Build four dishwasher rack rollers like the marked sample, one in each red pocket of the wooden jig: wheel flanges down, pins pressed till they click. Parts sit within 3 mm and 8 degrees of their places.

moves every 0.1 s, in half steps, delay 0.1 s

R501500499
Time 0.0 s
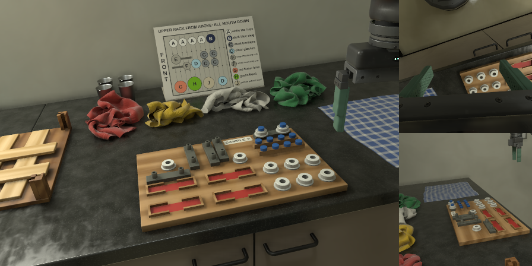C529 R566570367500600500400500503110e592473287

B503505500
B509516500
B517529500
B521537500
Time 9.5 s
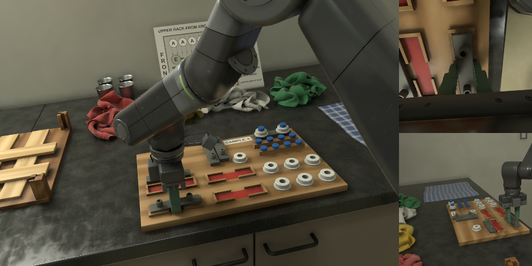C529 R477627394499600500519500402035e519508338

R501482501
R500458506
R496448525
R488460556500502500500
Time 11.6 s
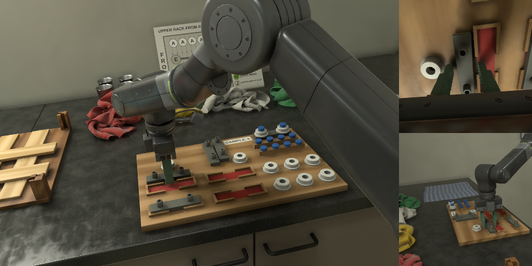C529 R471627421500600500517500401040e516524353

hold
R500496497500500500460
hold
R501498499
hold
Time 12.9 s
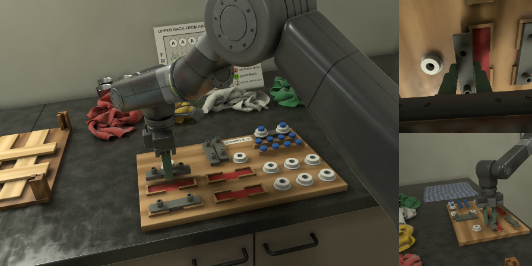C529 R472623419500600500518500402025e517521351

R512504460500498500500
R510502475
hold
hold
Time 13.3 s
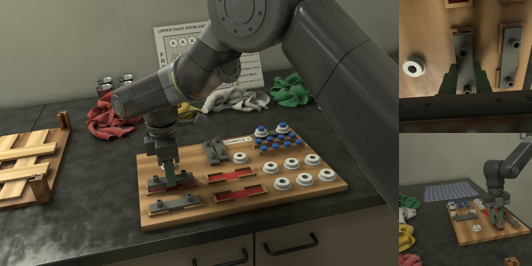C529 R473624412500600500519500402025e518516347

hold
R501504499
R501508499
R501508499
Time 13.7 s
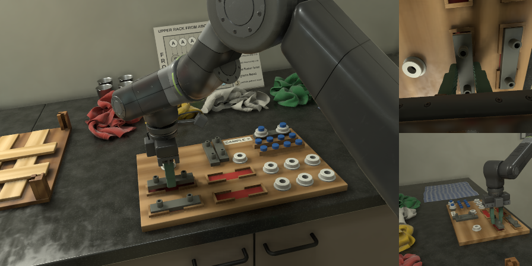C529 R473625412500600500519500402025e518516347

R503506497
R503508497
R501510499
R501506499
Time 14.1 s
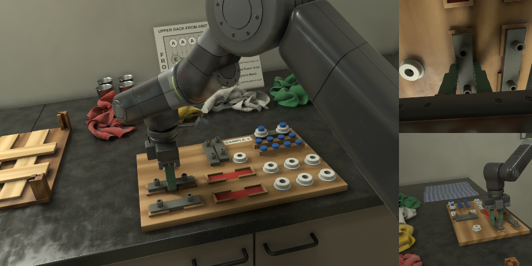C529 R473627412500600500519500402025e517517348

hold
hold
R501498499500500500514
R501498499500500500512
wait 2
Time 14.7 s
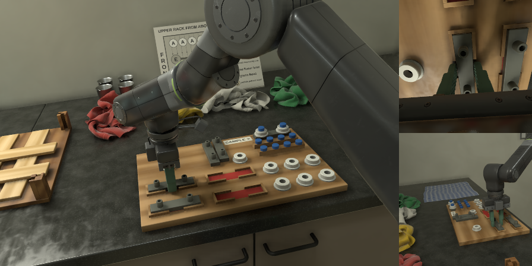C529 R473628413500600500519500402038e517518348

hold
hold
R502484496
R502458496
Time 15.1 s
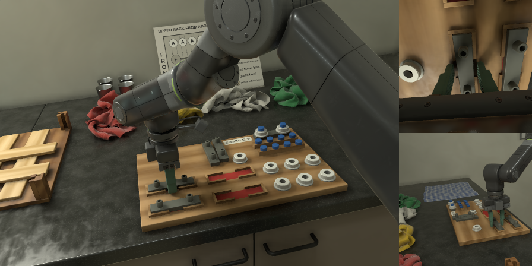C529 R473627413500600500519500402037e517518348

R508448506501500501540
R523460523501500501540
R541478546500500500540
R561492571500502500540
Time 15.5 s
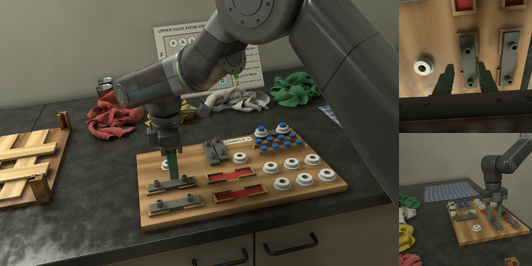C529 R476619416500600500519500402037e520514347

R576498585500504500540
R580498589500504500526
R579498588
R579498588500502500500
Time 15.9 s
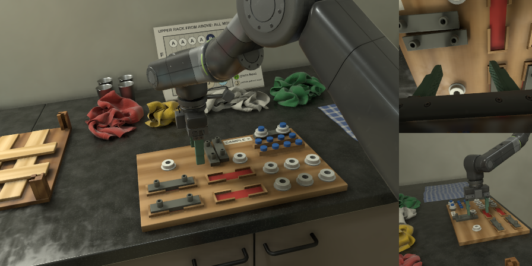C529 R492618434500600500517500401079e527518357

R568498576
R549498555
R528498531
R513496512
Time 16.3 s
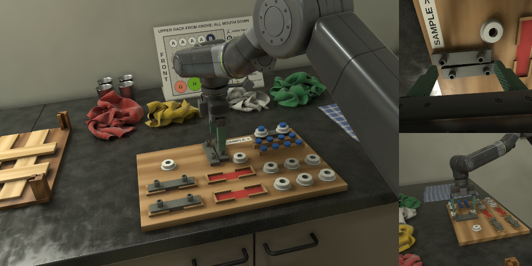C529 R505618449500600499516499401092e533525367

hold
hold
R501498499500502500500
hold
hold
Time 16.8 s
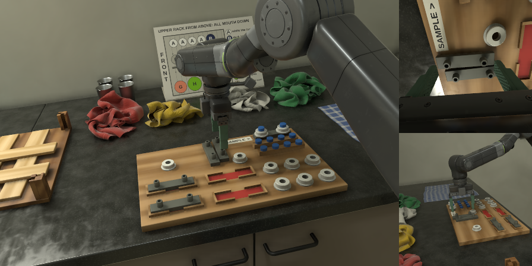C529 R505618450500600500516500401092e534526368

R500516497
R500532497
R500532497
R501518499501500501460
